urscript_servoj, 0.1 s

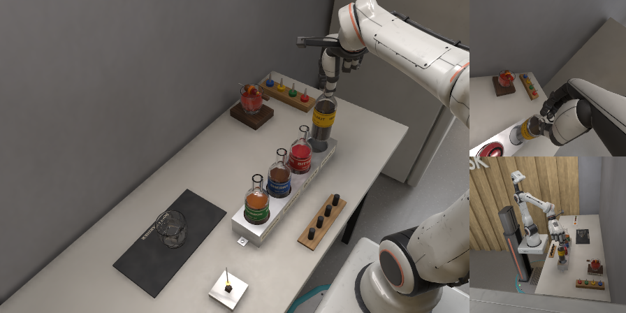R joints 35 -16 116 -34 55 18, 430 -306 277, -1 -1 -100, 52 -86 0, 16, tips 21 47 176, 34 83 177, 9 87 178, -15 61 79, -31 59 72. Torso joints 409. Base. Camera 118 483 916, 42 -52 -74, -79 -61 -3
servoj([0.6158, -0.2866, 2.0271, -0.5980, 0.9656, 0.3091])
rq_move(225)
set_thumb([0.021, 0.047, 0.176])
set_index([0.034, 0.083, 0.177])
set_middle([0.009, 0.087, 0.178])
set_ring([-0.015, 0.061, 0.079])
set_little([-0.031, 0.059, 0.072])
set_torso([0.409])
set_base([0.000, 0.000, 0.0000])

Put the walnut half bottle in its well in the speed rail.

servoj([0.6068, -0.2908, 2.0397, -0.5878, 0.9535, 0.3151])
rq_move(252)
set_thumb([0.024, 0.075, 0.166])
set_index([0.031, 0.070, 0.172])
set_middle([0.008, 0.073, 0.171])
set_ring([-0.015, 0.062, 0.079])
set_little([-0.030, 0.059, 0.072])
set_base([0.000, 0.000, 0.0001])
